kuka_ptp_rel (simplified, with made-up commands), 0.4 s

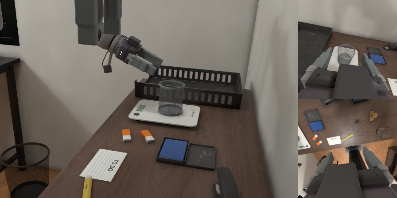R joints -36 39 -10 104 0 46 36, 409 63 347, 0 0 -100, 0 -100 0, 94. L joints 67 71 10 95 -69 -63 4, 404 532 170, 91 1 -43, 1 -100 -1, 94. Torso joints 868. Camera 596 -408 428, -20 91 -36, 97 23 4

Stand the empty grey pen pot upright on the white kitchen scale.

L: PTP_REL {A1 0.88, A2 -2.30, A3 0.28, A4 2.08, A5 -0.86, A6 -0.09, A7 -0.04}
